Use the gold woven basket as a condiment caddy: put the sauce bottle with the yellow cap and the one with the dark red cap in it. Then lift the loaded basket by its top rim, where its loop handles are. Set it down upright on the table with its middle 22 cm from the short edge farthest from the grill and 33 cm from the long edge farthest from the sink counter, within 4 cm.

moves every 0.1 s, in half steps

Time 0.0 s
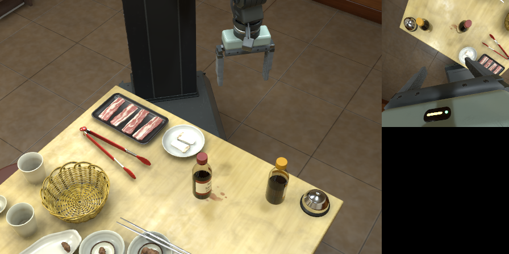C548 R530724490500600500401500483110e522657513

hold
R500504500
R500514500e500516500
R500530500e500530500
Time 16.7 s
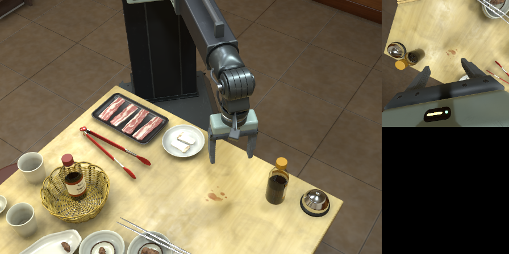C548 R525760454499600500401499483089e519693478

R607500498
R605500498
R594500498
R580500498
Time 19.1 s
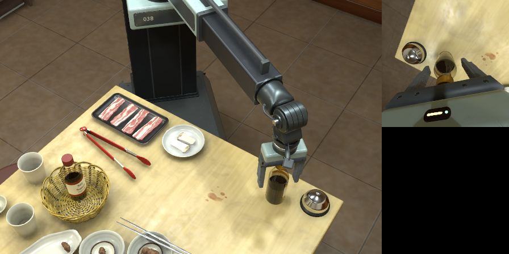C548 R556787453500600500401500483089e546720476

hold
R500498500500500500460
R500500500500500500460
R500500500500500500460
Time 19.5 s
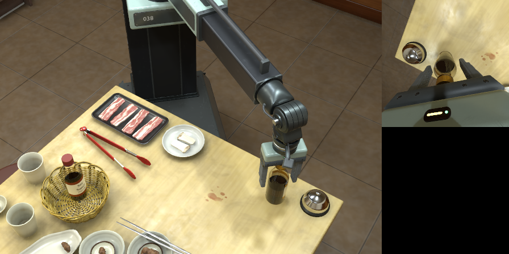C548 R556786453500600500401500483064e546719476

R500500500500500500460
R500500500500500500460
R500500500500500500490
R500500500500500500490
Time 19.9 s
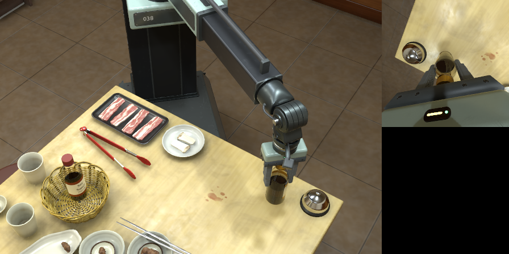C548 R556786453500600500401500483055e546719476

R500500500500500500490
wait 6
R500496500
R500486500e500486500
R500468500e500470500
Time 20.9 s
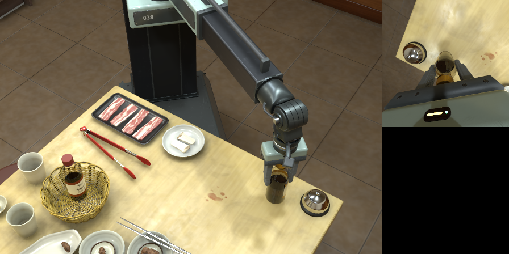C548 R556785453500600500401500483055e546718476

R500452500e500458500
R500442500e500454500
R500440500e500454500
R500438500e498456501
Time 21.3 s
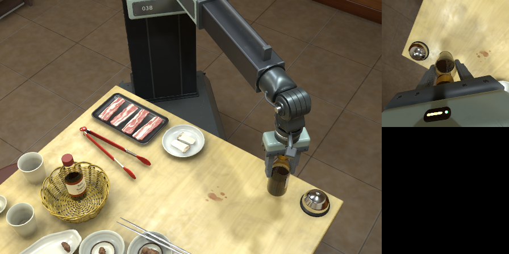C548 R556775453500600500401500483055e546709476

R500440500e498456501
R500440500e498456501
R500440500e498456501
R501448502e498456501
